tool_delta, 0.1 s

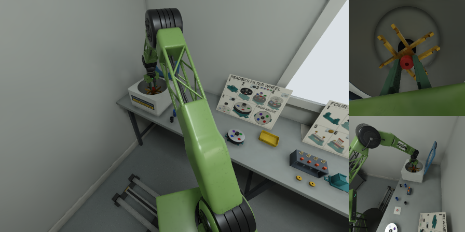R -177 659 948, 0 100 0, -78 0 -62, 28. Base. Head -12 46. Camera 794, 0 72 69, 100 0 0

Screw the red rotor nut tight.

R500500500500500507490 B500500500 E501499
